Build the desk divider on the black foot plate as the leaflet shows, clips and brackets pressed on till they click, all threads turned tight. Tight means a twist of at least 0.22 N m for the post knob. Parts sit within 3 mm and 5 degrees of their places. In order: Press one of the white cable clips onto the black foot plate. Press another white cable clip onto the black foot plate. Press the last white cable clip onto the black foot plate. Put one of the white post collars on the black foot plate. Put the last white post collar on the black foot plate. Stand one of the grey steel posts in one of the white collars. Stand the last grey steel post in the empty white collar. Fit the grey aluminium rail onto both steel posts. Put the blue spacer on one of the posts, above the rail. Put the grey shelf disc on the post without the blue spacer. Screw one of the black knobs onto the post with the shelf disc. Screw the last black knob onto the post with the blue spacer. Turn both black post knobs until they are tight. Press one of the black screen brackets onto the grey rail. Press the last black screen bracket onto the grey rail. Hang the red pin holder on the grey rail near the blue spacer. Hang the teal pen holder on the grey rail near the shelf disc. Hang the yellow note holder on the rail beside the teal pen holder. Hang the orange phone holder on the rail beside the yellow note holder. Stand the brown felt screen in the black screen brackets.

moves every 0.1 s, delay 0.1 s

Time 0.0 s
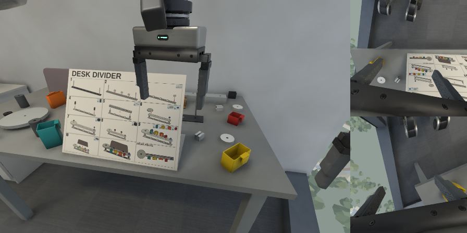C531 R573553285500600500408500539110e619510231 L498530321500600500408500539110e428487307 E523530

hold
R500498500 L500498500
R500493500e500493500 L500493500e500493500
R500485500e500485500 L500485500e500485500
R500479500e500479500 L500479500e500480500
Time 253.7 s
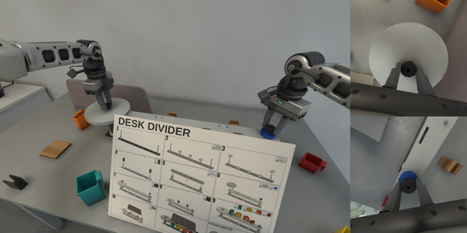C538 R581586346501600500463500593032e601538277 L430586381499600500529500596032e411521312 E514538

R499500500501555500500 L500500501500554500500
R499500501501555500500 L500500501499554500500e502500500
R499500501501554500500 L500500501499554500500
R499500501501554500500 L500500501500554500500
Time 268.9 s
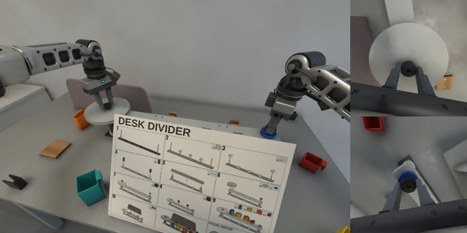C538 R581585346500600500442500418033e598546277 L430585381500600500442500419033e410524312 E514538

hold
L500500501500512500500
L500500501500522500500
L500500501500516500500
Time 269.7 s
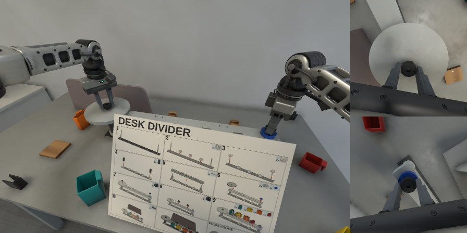C538 R581585346500600500442500418033e598546277 L430585381500600500426500433033e410524312 E514538

L500500501500516500500
L500500501500506500500
hold
hold
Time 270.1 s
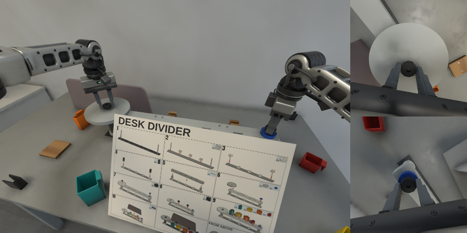C538 R581585346500600500442500418033e598546277 L430585381500600500413500450033e410524312 E514538

L500500501500511500500
L500500501500521500500
L500500501500516500500
hold
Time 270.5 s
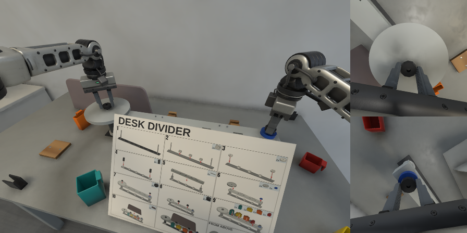C538 R581585346500600501442500418033e598546277 L430585381500600500407500464033e410525312 E514538

L500500501501501500500
hold
hold
L500500501500512500500
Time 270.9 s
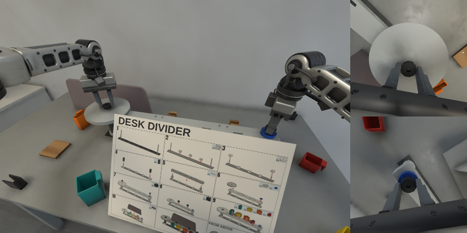C538 R581585346500600501442500418033e598546277 L430585381500600500405500469033e410525311 E514538

L500500501500522500500
L500500501500516500500
L500500500500506500500
hold
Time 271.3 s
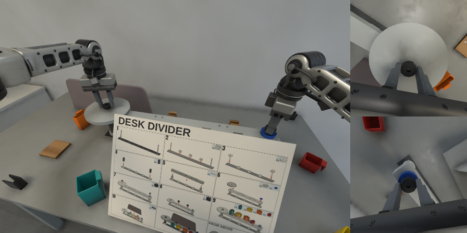C538 R581585346500600501442500418033e598546277 L430585381500600500401500489033e410525312 E514538

hold
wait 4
L500501501500500500511
hold
hold
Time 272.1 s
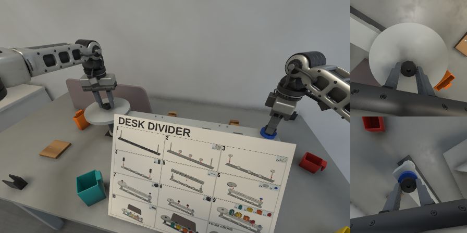C538 R581585346500600500442500418033e598546277 L430585381500600500400500490035e410525312 E514538

hold
L500499499500491500500
L500500499500474500500
L500500500501462500500
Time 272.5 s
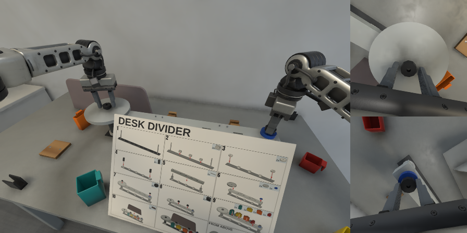C538 R581585346500600500442500418033e598546277 L430586381500600500401500485044e410525312 E514538

L501500500501458500500
L500499500500458500500e501496500
L500500500500458500500
L501500500500458500500
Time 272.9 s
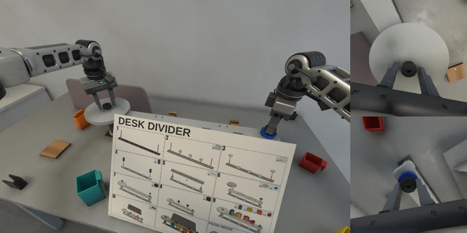C538 R581585346500600500442500418033e598546277 L430586381500600500426500432044e410524311 E514538

L500500500500458500500
L500500500500468500500
L500500500500484500500
hold
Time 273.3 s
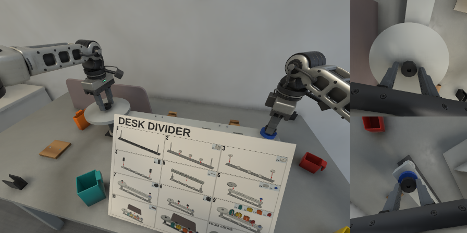C538 R581585346500600500442500418033e598546277 L430586381500600500475500403044e410524311 E514538

hold
L501500500500501500484
hold
hold
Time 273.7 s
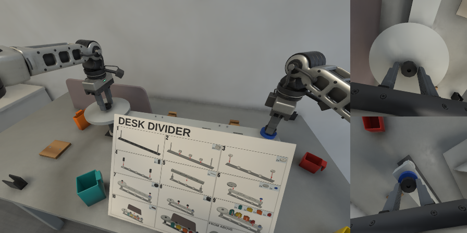C538 R581585346500600500442500418033e598546277 L430586381500600500479500402032e410524312 E514538

hold
L500500501500506500493
L500500501500517500504
L500500501500519500500
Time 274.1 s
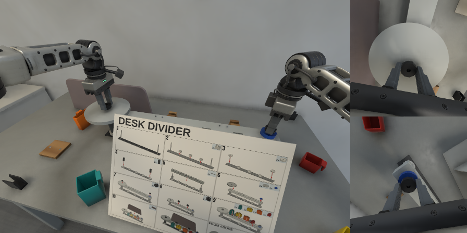C538 R581585346500600500442500418033e598546278 L430586381499600500472500404032e410524312 E514538

L500500501500511500500
hold
hold
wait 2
L500500501500512500500
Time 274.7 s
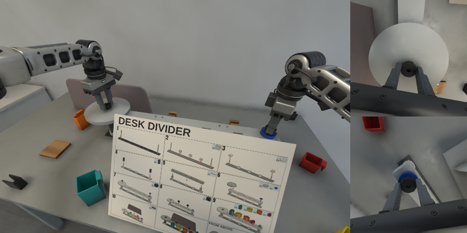C538 R581585346500600500442500418033e598546277 L430586381499600500459500409032e410524312 E514538

L500500501500522500500
L500500501500516500500
L500500500500506500500
hold
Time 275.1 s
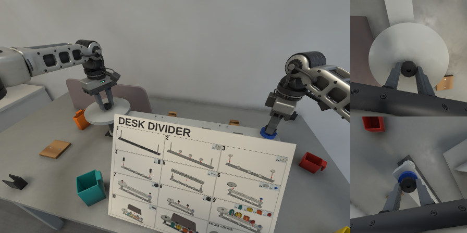C538 R581585346500600501442500418033e598546277 L430586381499600500442500419032e410525312 E514538

hold
L501500501500512500500
L501500501500522500500
L500500500500516500500
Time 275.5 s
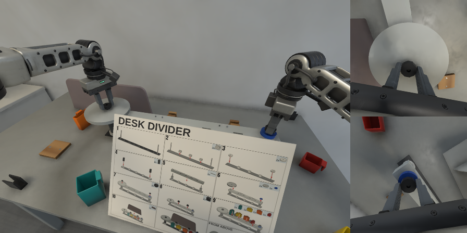C538 R581585346500600500442500418033e598546277 L430586381499600500436500423032e410525311 E514538

L500499500500506500500
hold
hold
hold
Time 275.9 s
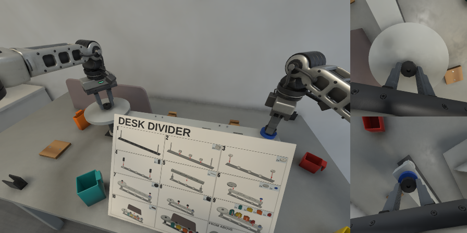C538 R581585346500600500442500418033e599546277 L430586381500600500425500433032e410525311 E514538

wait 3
L500498501500512500500
L500498500500521500500e501496501
L500498500500516500500
hold
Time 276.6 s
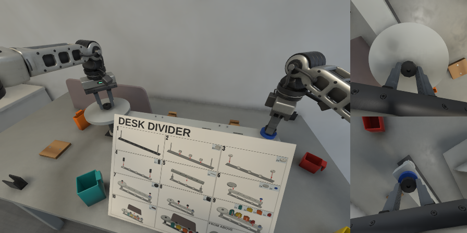C538 R581586346500600500442500418033e598546277 L430586380500600500414500448032e410525311 E514538

hold
L500498500500512500500
L500498500500522500500
L500498500500516500500
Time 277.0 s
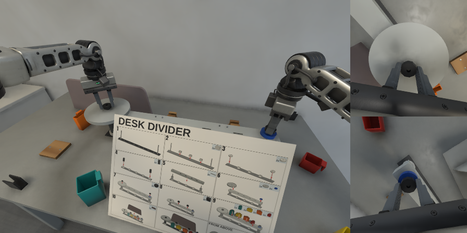C538 R581586346500600500442500418033e598546277 L430586380500600500408500461032e410524311 E514538

hold
hold
L500498500500512500500
L500498500500522500500
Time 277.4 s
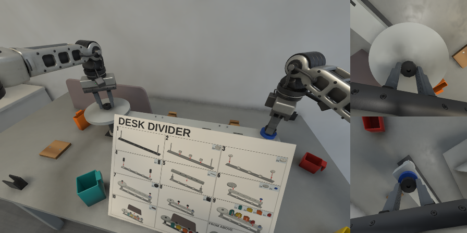C538 R581586346500600500442500418033e598546277 L430586380500600500404500471032e410525311 E514538

L500498500500516500500
hold
hold
L500498500500512500500
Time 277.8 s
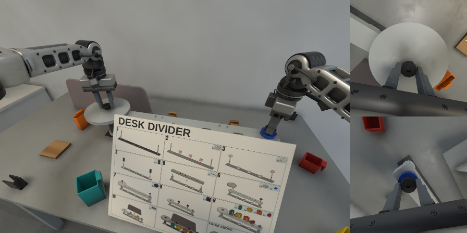C538 R581586346500600500442500418033e598546277 L430586380500600500400500490032e410525311 E514538

L500498500500521500500
L500498500500516500500
hold
hold
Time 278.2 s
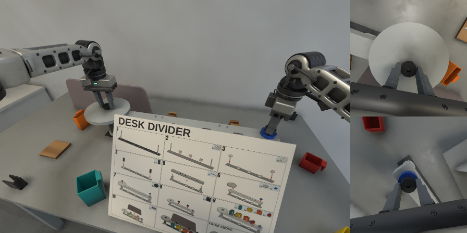C538 R581586346500600500442500418033e598546277 L430586380500600500401500511032e410525311 E514538

L500498500500500500512
hold
hold
hold
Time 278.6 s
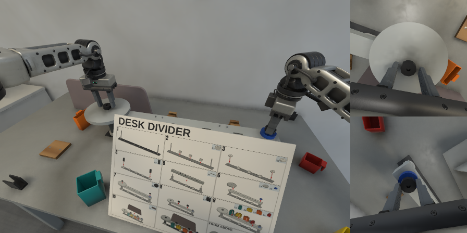C538 R581586346500600500442500418033e598546277 L430585381500600501401500511044e410525311 E514538

L500501500499497500500
L500501500500482500500
L501501500500467500500
L500500500500460500500
